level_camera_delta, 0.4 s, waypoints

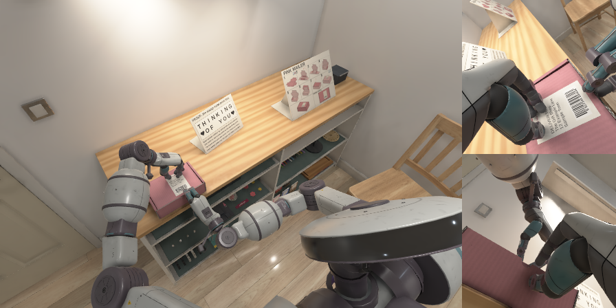R -200 916 563, -57 34 74, -21 -94 27, 8, tips 22 38 153, 23 78 155, 9 55 92. L -271 894 656, -5 100 4, -79 -2 -61, 16, tips 13 -37 153, 30 -72 154, 6 -74 154. Base. Camera 1839, -1 75 66, 100 1 0

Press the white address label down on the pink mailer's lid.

R499501501500500500501t500500500i500500500m500500500 L505507491499500500499t508496501i500496502m500500500 B500500500
